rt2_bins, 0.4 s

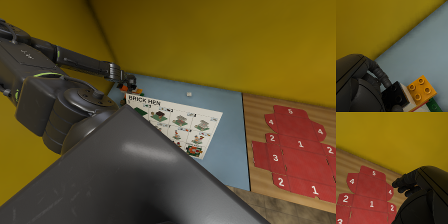R 461 -332 1290, 0 0 -100, 100 0 0, 81, tips 13 -10 103, 18 89 104, 3 90 105, -11 90 102, -24 88 86. L 328 515 958, -6 -10 -99, -87 -48 10, 17, tips 14 -19 91, 14 -59 92, 5 -38 54, -9 -35 48, -18 -35 44. Base. Head 40 61. Camera 101 43 1519, 37 31 -88, 65 -76 0

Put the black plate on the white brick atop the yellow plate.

0 128 128 128 128 128 128 0 128 128 128 128 128 128 128 128 128 128 128 128 128 128 128 128 129 144 128 128 128 191 128 133 129 128 123 129 128 128 128 128 128 128 128 128 128 128 128 128 128 128
